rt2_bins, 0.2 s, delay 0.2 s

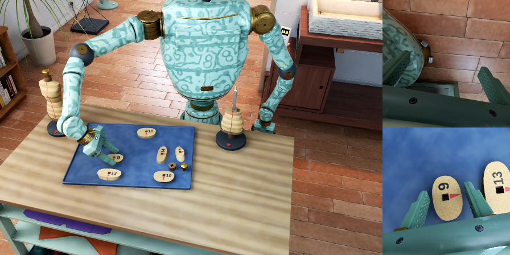R 480 -416 868, 7 65 -76, 99 -10 0, 57. L 12 358 462, 0 0 -100, 47 88 0, 110. Base. Camera 1498 -218 1862, -76 8 -65, 11 99 0

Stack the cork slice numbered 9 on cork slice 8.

0 128 128 128 128 128 128 122 128 128 128 128 128 128 0 128 128 128
